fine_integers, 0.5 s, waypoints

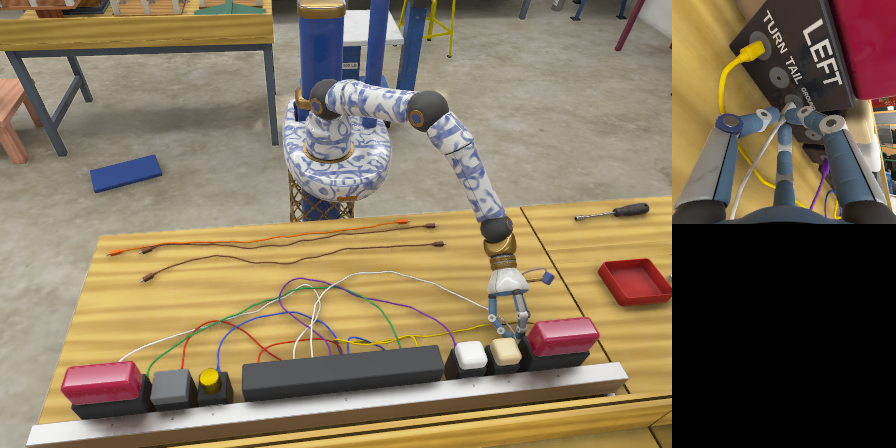R 720 361 53, 86 0 -50, 25 -87 43, 11, tips 0 -15 146, 9 5 145, -13 9 146. Base. Camera 1207 -140 962, -69 10 -72, 12 99 2
72037,36135,5347,24411,6494,14039,1092,0,-1456,14631,945,475,14523,-1263,854,14622,0,0,0

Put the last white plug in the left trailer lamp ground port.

72029,36107,5336,24423,6494,14019,0,0,-1030,14668,757,443,14655,-973,635,14671,-25,31,0
